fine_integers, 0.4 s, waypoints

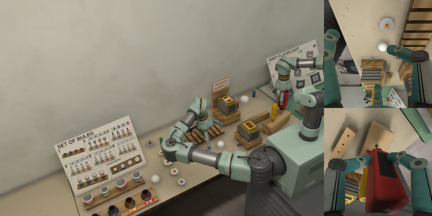R 479 -345 171, -10 -1 -100, -98 -19 10, 38, tips 0 -22 144, 25 14 146, -27 15 146. L 484 163 160, 0 -21 -98, 87 48 -11, 121, tips 0 27 146, 71 -41 147, -83 -48 140. Base. Camera -520 794 1344, 72 -28 -63, -44 -89 -12
47883,-34522,17076,23682,-19558,-1078,3829,0,-2227,14445,2488,1363,14558,-2709,1465,14565,48445,16280,15963,15251,26152,-2793,12076,0,2709,14648,7134,-4085,14681,-8271,-4844,13963,0,0,0

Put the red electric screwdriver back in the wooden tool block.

47865,-34429,15584,23694,-19568,-1085,2349,-100,-1915,14322,-279,781,13309,493,867,13161,48427,16279,15973,15251,26152,-2791,12049,0,2695,14644,7090,-4119,14675,-8318,-4852,13941,2,-11,-5
